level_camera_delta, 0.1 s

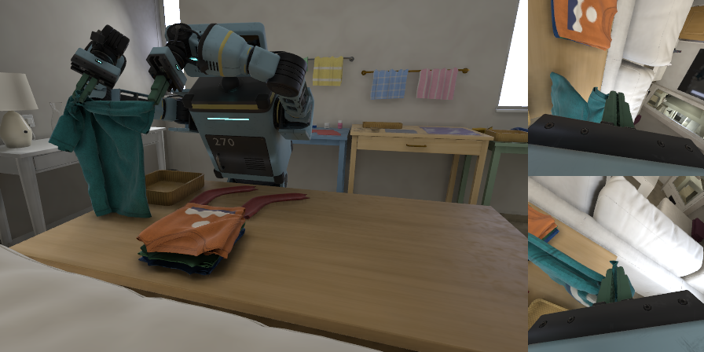R -485 7 815, -20 72 -66, -82 -50 -29, 6. L -273 14 768, -21 73 -65, -21 -69 -70, 2. Base. Camera 354, 0 27 96, 100 0 0

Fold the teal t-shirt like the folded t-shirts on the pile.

R506473499495497505499 L501483496494500502501
